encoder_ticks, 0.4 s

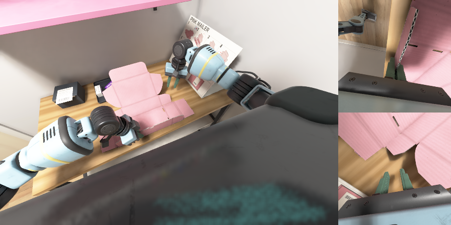R joints 77 28 -48 67 65 -91 47, 605 -232 865, 2 23 -97, 36 91 22, 30. L joints 77 29 -80 111 63 -74 -8, 392 16 837, 2 -35 -94, 100 5 0, 3. Torso joints 455. Base. Camera 149 -27 1356, 50 -21 -84, -38 -92 0
2927,2367,1499,2810,2785,1010,2587,30,2920,2372,1141,3316,2761,1206,1955,3,455,0,0,2048

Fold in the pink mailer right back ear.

2934,2416,1437,2901,2756,1061,2407,30,2926,2366,1129,3279,2770,1228,1932,3,454,0,0,2048
